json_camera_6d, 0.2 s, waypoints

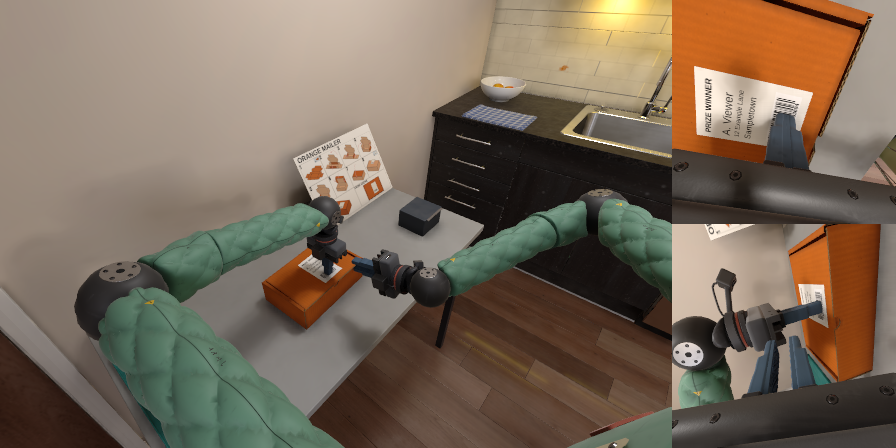R 59 108 907, -73 -16 66, 22 86 46, 14. L -23 136 1019, 4 79 61, 77 36 -53, 0. Base. Camera 816, -4 -79 -61
{"right": {"position": [0.059, 0.108, 0.907], "rotation": [0.641, -0.487, 0.593, 0.224, 0.858, 0.463], "gripper": 0.014}, "left": {"position": [-0.023, 0.136, 1.019], "rotation": [0.638, -0.489, 0.595, 0.769, 0.363, -0.527], "gripper": 0.000}, "base": [0.000, 0.000, 0.000]}

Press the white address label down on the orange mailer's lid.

{"right": {"position": [0.063, 0.104, 0.901], "rotation": [0.642, -0.488, 0.591, 0.225, 0.857, 0.463], "gripper": 0.037}, "left": {"position": [-0.036, 0.107, 0.984], "rotation": [0.632, -0.491, 0.600, 0.774, 0.358, -0.522], "gripper": 0.021}, "base": [0.000, 0.000, 0.001]}
